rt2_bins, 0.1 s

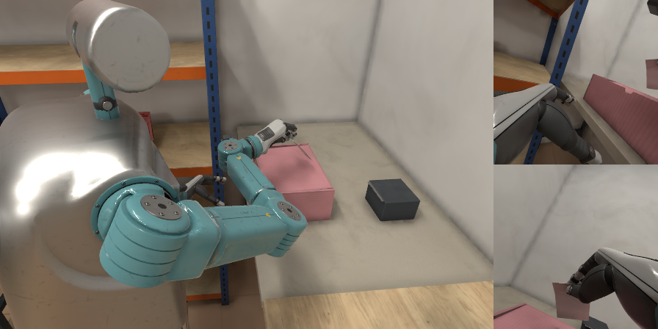R 575 146 224, 82 27 -51, 57 -25 78, 0, tips 14 40 123, 19 48 125, 5 52 124. L 379 228 28, 84 -37 -41, -46 -88 -14, 96, tips 16 12 123, 21 -104 125, 4 -107 125. Base. Camera 39 -568 664, 41 75 -52, 88 -48 0

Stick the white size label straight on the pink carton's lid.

0 128 128 127 133 125 126 255 128 128 128 128 128 128 128 128 128 128 128 128 128 128 128 0 128 128 128 128 128 128 128 128 128 128 128 128
